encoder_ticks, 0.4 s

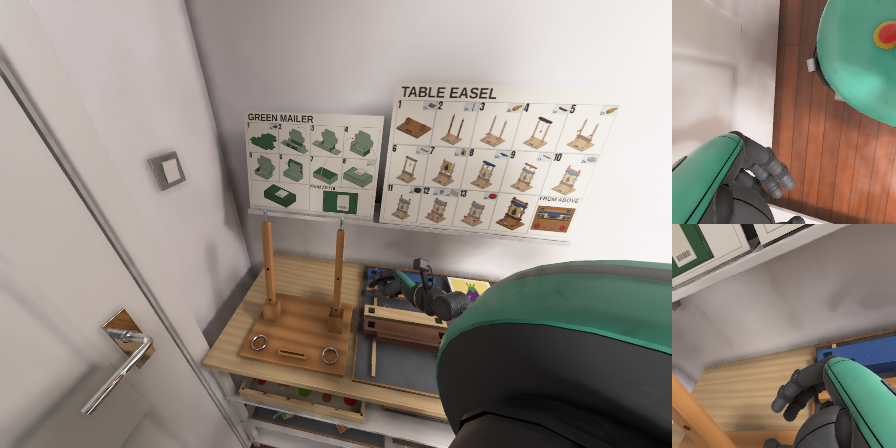R joints -41 27 30 120 53 -29 60, 381 -401 957, 63 58 -51, 61 -78 -13, 23, tips 15 28 124, 23 67 125, 6 66 125, -10 40 66, -21 39 59. L joints -12 9 5 33 -2 -25 -4, 4 360 482, -68 16 -72, -73 -9 67, 25, tips 15 -27 124, 21 -67 126, 4 -66 125, -12 -68 122, -27 -70 109. Torso joints 370. Base. Head -36 31. Camera 83 -53 1450, 68 -50 -53, -59 -81 1
1583,2359,2385,3418,2650,1720,2735,23,15,28,124,23,67,125,6,66,125,-10,40,66,-21,39,59,1909,2155,2109,2423,2030,1760,2001,25,15,-27,124,21,-67,126,4,-66,125,-12,-68,122,-27,-70,109,370,0,0,2048,1639,2401

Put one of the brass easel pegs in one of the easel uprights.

1552,2299,2467,3460,2381,1533,2816,25,15,27,124,23,67,126,6,67,125,-10,40,66,-21,39,60,1905,2155,2110,2431,2030,1756,2002,25,15,-26,124,21,-67,125,4,-66,125,-12,-68,122,-27,-70,109,370,0,0,2048,1640,2401
